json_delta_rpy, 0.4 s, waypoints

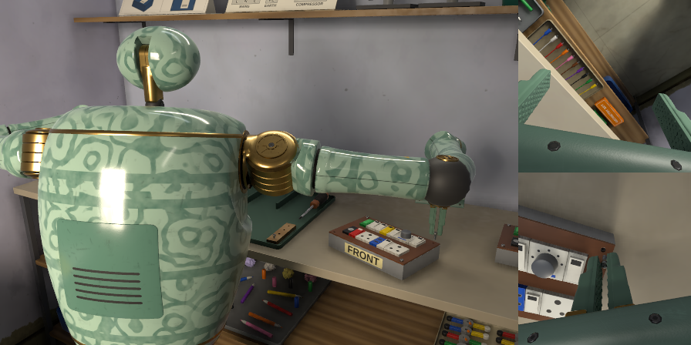R 388 -611 86, 0 0 -100, -17 -99 0, 8. L 438 351 126, -1 0 -100, -37 93 0, 110. Base. Camera -736 -374 595, 93 18 -31, 18 -98 -2

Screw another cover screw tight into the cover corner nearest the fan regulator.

{"right": {"position": {"x": 1.3, "y": 0.0, "z": -3.5}, "rotation": {"roll": -0.1, "pitch": 0.0, "yaw": -0.1}, "grip": 0.00}, "left": {"position": {"x": 0.1, "y": 0.1, "z": -0.2}}, "base": {"forward": 0.2, "left": 0.0, "turn_left": 0.0}}
